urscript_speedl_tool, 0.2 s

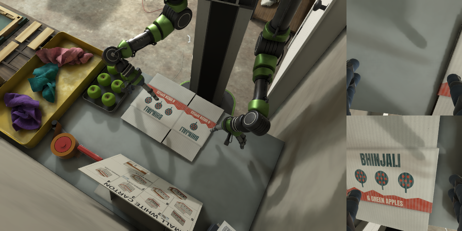R -150 983 591, 23 97 -12, -85 26 46, 126, tips 0 -75 146, 12 74 147, -12 74 147. L 236 1019 383, 3 100 -1, -88 3 48, 126, tips 0 75 146, 12 -74 147, -12 -74 147. Base. Camera 1062, -1 90 44, 100 1 0

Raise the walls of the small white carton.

speedl(in_tool([-0.002, -0.001, -0.001, 0.00, 0.00, 0.00]), a=5) # right
rq_move(0) # right
set_thumb([0.000, 0.000, 0.000]) # right
set_index([0.000, 0.000, 0.000]) # right
set_middle([0.000, 0.000, 0.000]) # right
speedl(in_tool([0.000, 0.000, 0.000, 0.00, 0.00, 0.00]), a=5) # left
rq_move(0) # left
set_thumb([0.000, 0.000, 0.000]) # left
set_index([0.000, 0.000, 0.000]) # left
set_middle([0.000, 0.000, 0.000]) # left
set_base([0.000, 0.000, 0.00])
